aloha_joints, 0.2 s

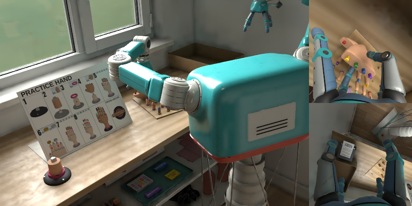R joints 130 78 -93 92 -57 105 131, 438 -324 328, 0 0 -100, 0 100 0, 126, tips 0 -73 123, 72 0 123, 0 72 123, -72 0 123. L joints 90 45 -72 69 -88 92 51, 589 220 86, 0 1 -100, 99 16 0, 42, tips 0 28 123, 94 0 111, 0 -27 123, -91 0 113. Torso joints 298. Base. Camera -935 692 797, 84 -28 -46, -35 -93 -7
[1.579, 0.791, -1.251, 1.202, -1.531, 1.606, 0.894, 0.33, 0.000, 0.028, 0.123, 0.094, 0.000, 0.111, 0.000, -0.027, 0.123, -0.091, 0.000, 0.113, 2.263, 1.362, -1.627, 1.602, -0.999, 1.831, 2.294, 1.00, 0.000, -0.073, 0.123, 0.072, 0.000, 0.123, 0.000, 0.072, 0.123, -0.072, 0.000, 0.123, 0.298, 0.000, 0.000, 0.000]

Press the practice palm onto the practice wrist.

[1.579, 0.791, -1.250, 1.202, -1.531, 1.606, 0.894, 0.27, 0.000, 0.024, 0.123, 0.097, 0.000, 0.107, 0.000, -0.023, 0.123, -0.096, 0.000, 0.109, 2.262, 1.362, -1.627, 1.602, -0.999, 1.831, 2.293, 1.00, 0.000, -0.073, 0.123, 0.072, 0.000, 0.123, 0.000, 0.072, 0.123, -0.072, 0.000, 0.123, 0.298, 0.000, 0.000, 0.000]
